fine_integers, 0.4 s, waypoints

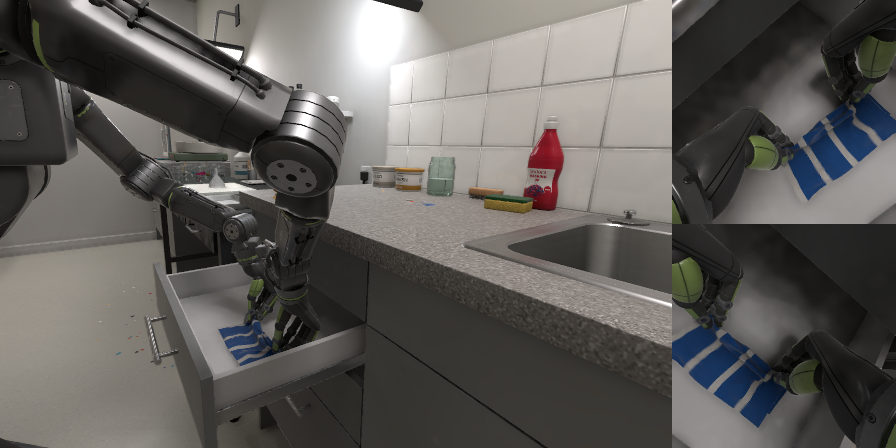R 403 -58 639, -43 12 -89, 89 19 -41, 0, tips 16 40 125, 22 52 126, 4 49 126, -12 47 122, -28 48 109. L 400 81 642, -44 -12 -89, -89 19 41, 0, tips 15 -39 125, 21 -51 126, 4 -48 125, -13 -47 122, -28 -49 110. Base. Camera 134 -647 1052, 55 80 -22, 83 -56 2
40292,-5833,63908,-17517,-20582,2679,0,1596,3958,12502,2168,5198,12569,430,4888,12643,-1240,4669,12169,-2760,4850,10908,39994,8076,64168,17431,-20592,-2712,0,1485,-3918,12532,2113,-5117,12588,382,-4825,12546,-1266,-4710,12151,-2752,-4934,10952,0,0,0

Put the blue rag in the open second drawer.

40972,-5832,63791,-17869,-21136,1966,2007,1510,2750,12425,2103,6737,12639,373,6553,12537,-1324,6808,12307,-2860,6698,11004,40680,8094,64023,18041,-21508,-1586,2791,1472,-2273,12441,2094,-7024,12604,425,-6794,12577,-1272,-6926,12242,-2855,-7262,11002,9,5,-2
